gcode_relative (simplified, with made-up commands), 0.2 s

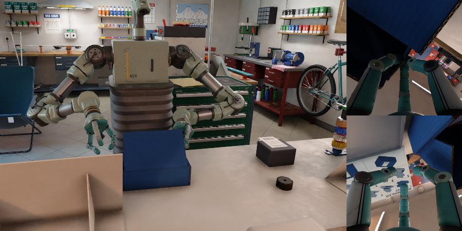R 521 -197 982, 85 21 -48, 20 72 66, 36, tips 0 -26 146, 23 13 147, -23 13 146. L 508 104 965, 96 -26 -11, 3 48 -88, 0, tips 0 5 145, 9 -6 147, -6 -3 145. Base. Camera 1457 -171 1393, -92 23 -30, 23 97 2

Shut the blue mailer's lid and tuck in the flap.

T1 G91 G1 X0.4 Y5.8 Z20.6 A-5.3 B9.3 C6.4 S36.2
T2 G91 G1 X0.0 Y0.0 Z0.0 A0.0 B0.0 C0.0 S24.5
